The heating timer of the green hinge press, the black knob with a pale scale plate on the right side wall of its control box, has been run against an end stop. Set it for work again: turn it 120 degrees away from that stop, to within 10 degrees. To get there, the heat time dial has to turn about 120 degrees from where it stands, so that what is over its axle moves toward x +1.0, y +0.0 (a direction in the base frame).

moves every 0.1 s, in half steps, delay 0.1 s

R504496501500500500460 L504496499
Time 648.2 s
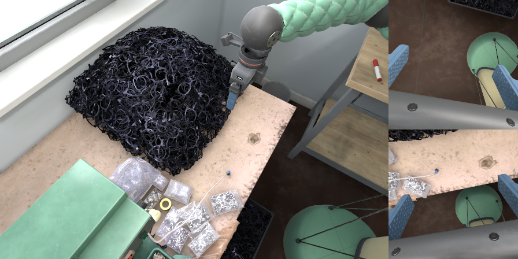C559 R538630358500600500556500583110e650592416 L562620214500600500556500583110e634573110

R496500493499498504460
R484506481500496508460
R466514464499492515460 L502498502
R449520449500486522465
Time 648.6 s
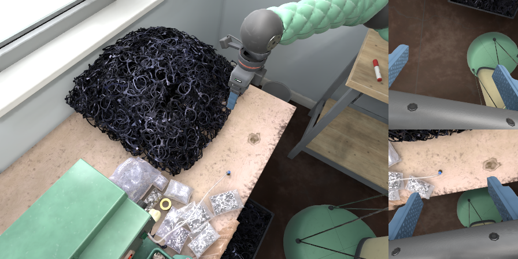C559 R536631355497600500554502584074e649592416 L562620214500600500556500583110e634573110

R438524437500482529500e463522467
R436526433500482533500
R435526431501482535500
R438524435501482535500
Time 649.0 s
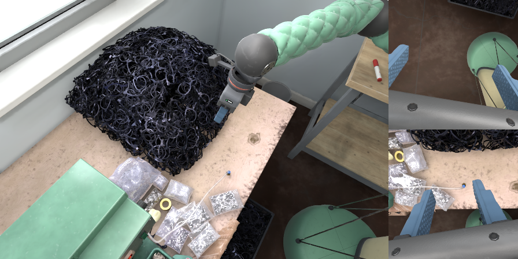C559 R523637342477597498542511590050e643596411 L561620214500600500556500583110e634573110

R438522437503480536500e467530470
R441522439503480536500e469526469
R443518442503480536500
R449516447503480536500
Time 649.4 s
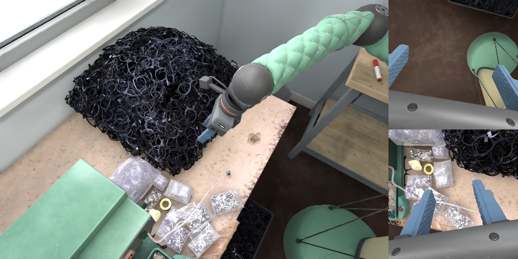C559 R509642329455589495526518595050e638601406 L562620214500600500556500583110e634572110

R451514451505480536500
R454514454505480534500e477534478 L504496501
R456512454505480534500e477532476
R458512455505478536500e480540482
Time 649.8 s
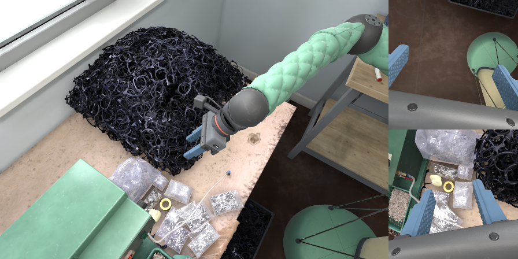C559 R499646319436576490507519598050e634607403 L562620214500600500556500583110e634573110

R463512458505478536500e480546484
R464510462507478533500e485542485
R469508466506478531500e482540481
R471508465506478531500
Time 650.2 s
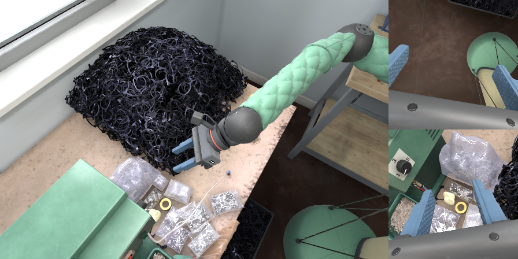C559 R490649310422560482488514598050e632613401 L562620214500600500556500583110e634573110

R473506467506476531500
R475508468506476531500
R476508472506474531500
R478506474506474529500
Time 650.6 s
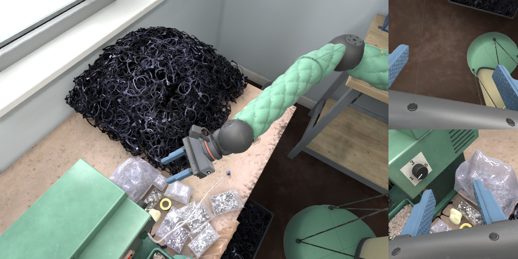C559 R484651303415543470469505595050e630621399 L562620214500600500556500583110e634573110

R481504475504474528500
R485506475504474528500e485522478
R485504476504472528500e485506476
R487504476503470526500
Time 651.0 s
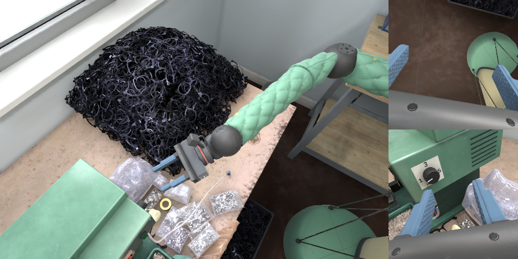C559 R479653298415528455452493587050e629628397 L562620214500600500556500583110e634573110

R489506478501468524500
R490506480500468522500
R492504479498468523500
R494504479498468521500
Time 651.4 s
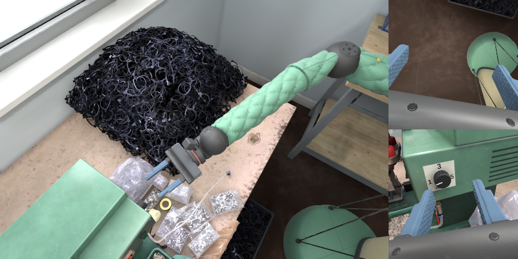C559 R476655293424514437435483574050e626623393 L562620214500600500556500583110e634572110

R496506482496470519500
R497502484495470515500
R500506488496474513500
R500500492496482509500
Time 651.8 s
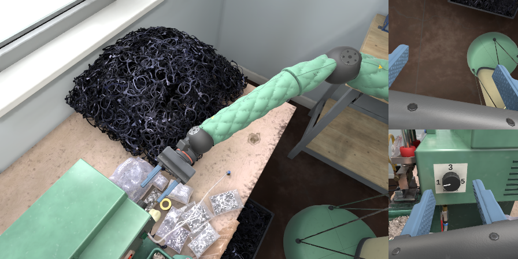C559 R474656290438503422423476560050e621620383 L562620214500600500556500583110e634572110

R503500495497490505500
R502498500498496502500
hold
hold
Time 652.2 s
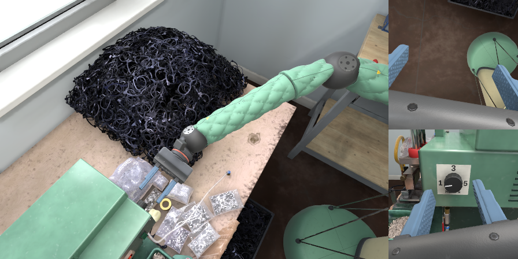C559 R474657289443500418420474555050e620622379 L562620214500600500556500583110e634572110

R504496499
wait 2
R506494501
R508492500
hold
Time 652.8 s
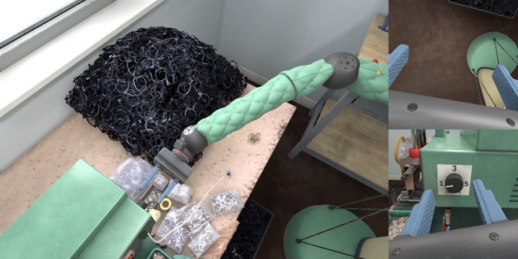C559 R474657289443500418420474555050e620622379 L562620214500600500556500583110e634572110

hold
hold
R494498491
R486498480
R482500471500498500500
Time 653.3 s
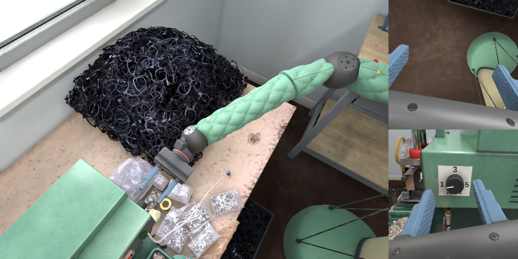C559 R474656288443500418421474555050e619622379 L562620214500600500556500583110e634572110

R483498475
R490496480
R493496487
R499496494
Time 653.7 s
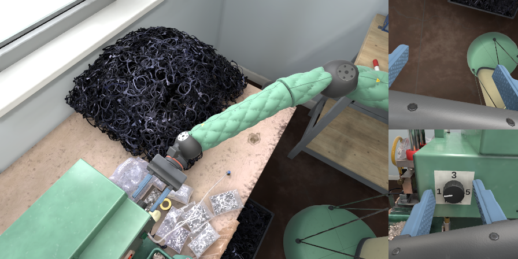C559 R470657283444500417420474554050e616623371 L562620214500600500556500583110e633572110

hold
hold
hold
R504496499500500500460
R504496499500500500460
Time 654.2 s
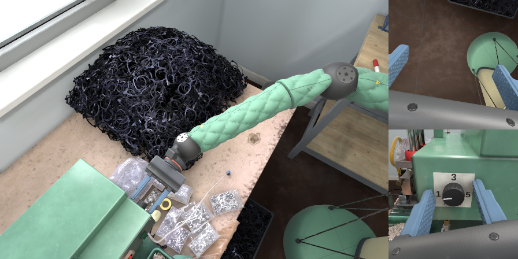C559 R469657282444500417420474554050e616624370 L562620214500600500556500583110e634572110

R504496501500500500460
R504496501500500500460
R504496501500500500474
hold
R504498501498500498500
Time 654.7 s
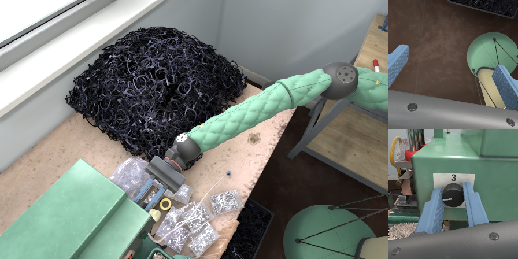C559 R469657282444500417420474554026e616623370 L562620214500600500556500583110e634572110

R504498501491500487500
R502500502480500473500
R502500502468500453500
R502500502457500437500e491492465
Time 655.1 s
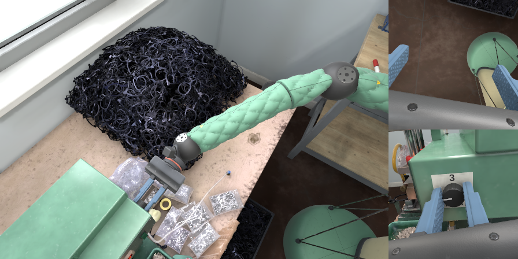C559 R469657282444500417417491556026e616623369 L562620214500600500556500583110e634572110

R504500501448500423500
R504500501442500414500
R504500501439500408500
R504500501439500408500e490488461
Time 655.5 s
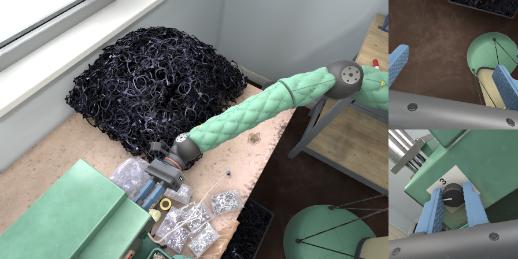C559 R469657282444499417431556547026e615619367 L562620214500600500556500583110e633572110

R506498501439498408500
R506498499439498410500
R506498499445498417500e492518479
R506498501450498426500e496528489
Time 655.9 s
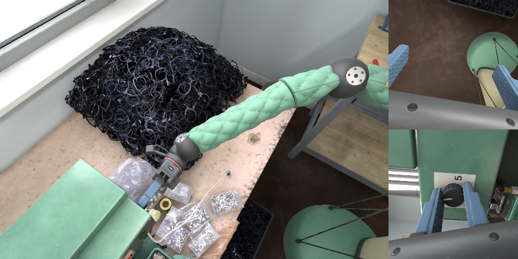C559 R468657282443500418483598511026e615615364 L562620214500600500556500583110e633573110

R506496501460500443500
R506496501471500459500
R506496501485500478500
hold
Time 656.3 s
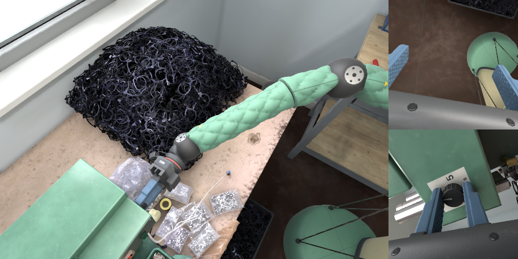C559 R468657282444500417520597487026e615616365 L562620214500600500556500583110e634572110

R506496501498500498500
hold
R506496501500500500540
hold
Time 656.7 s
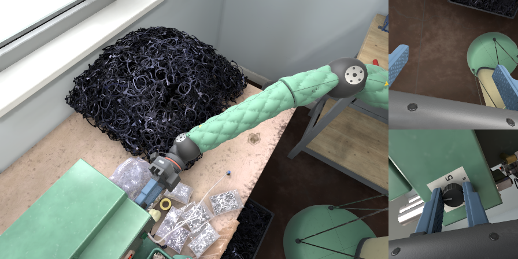C559 R468657282443500418522596485026e615616365 L562620214500600500556500583110e634572110

hold
hold
R504496501
hold
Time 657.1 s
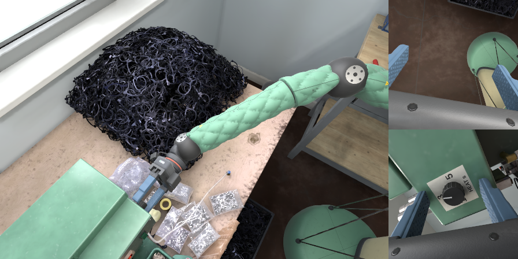C559 R469657282443500418522597486066e615615365 L562620214500600500556500583110e634572110

hold
R510496510
R519494523
R531486541500502500500
R539478551500506500500
